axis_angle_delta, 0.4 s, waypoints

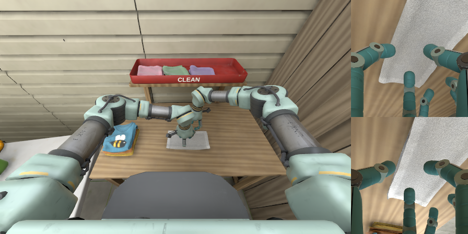R 572 -106 93, -4 9 -100, -98 18 6, 44, tips 0 -30 147, 26 15 147, -26 15 147. L 473 -57 93, 9 -8 -99, 60 80 -1, 45, tips 0 30 146, 26 -15 147, -26 -15 146. Base. Head 0 48. Camera 107 -1 701, 66 0 -75, 0 -100 0

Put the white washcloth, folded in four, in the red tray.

right position: 0.2 2.1 -4.0; rotation: -0.46 -0.10 0.88 9.1; gripper: 4.5; thumb: 0.0 0.0 0.0; index: 0.0 0.0 0.0; middle: 0.1 0.0 0.0
left position: -1.2 -2.3 -3.9; rotation: 0.65 0.12 0.75 6.3; gripper: 4.5; thumb: 0.0 0.0 0.0; index: 0.0 0.1 0.0; middle: 0.0 0.0 0.0
base: 0.0 0.0 0.0
